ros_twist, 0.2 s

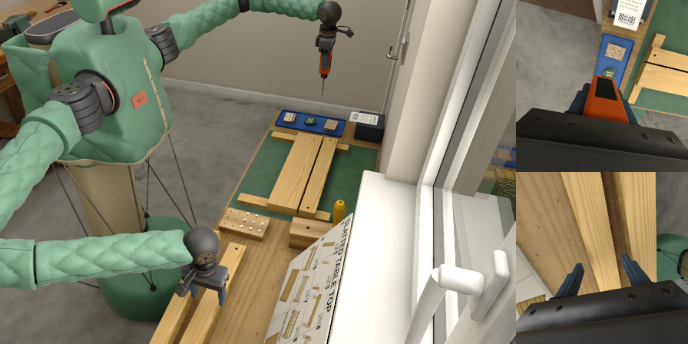R 580 -496 61, 0 0 -100, -100 0 0, 69. L 666 541 271, 2 0 -100, 0 -100 0, 42. Base. Camera 904 -1049 1009, -24 73 -64, 95 32 0

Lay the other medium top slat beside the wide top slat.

right_twist: {linear: {x: -0.006, y: -0.002, z: -0.073}, angular: {x: 0.00, y: 0.00, z: 0.00}}
right_gripper: {position: 0.069}
left_twist: {linear: {x: 0.000, y: 0.000, z: 0.000}, angular: {x: 0.00, y: 0.00, z: 0.00}}
left_gripper: {position: 0.032}
cmd_vel: {linear: {x: 0.000, y: 0.000}, angular: {z: 0.00}}
